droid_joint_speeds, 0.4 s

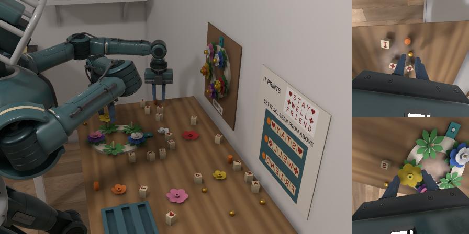R joints 106 -18 -102 79 -77 75 -106, 355 187 66, 10 4 -99, 34 -94 0, 58. L joints 93 33 -98 57 96 -87 88, 603 279 50, 0 0 -100, 90 -43 0, 25. Torso joints 266. Base. Camera 28 -1060 753, 39 79 -48, 90 -43 1

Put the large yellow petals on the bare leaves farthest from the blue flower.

[-0.02, 0.00, -0.03, 0.01, -0.02, -0.03, 0.01, 0.50, -0.03, 0.00, 0.00, 0.01, -0.01, 0.03, 0.01, 0.78, 0.000, 0.000, 0.000, 0.000]
